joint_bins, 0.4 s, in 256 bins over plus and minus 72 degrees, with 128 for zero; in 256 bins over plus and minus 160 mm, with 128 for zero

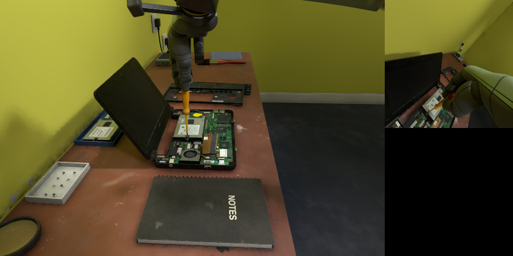R joints -83 6 91 -38 -80 67, 265 475 162, 8 1 -100, 96 28 8, 4, tips 20 45 148, 31 66 150, 7 69 150, -14 52 67. Torso joints 814. Camera -289 379 359, 86 13 -49, 13 -99 -4

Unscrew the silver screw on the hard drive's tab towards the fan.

129 129 128 129 127 127 0 128 128 128 128 128 128 128 127 127 128 128 128 128
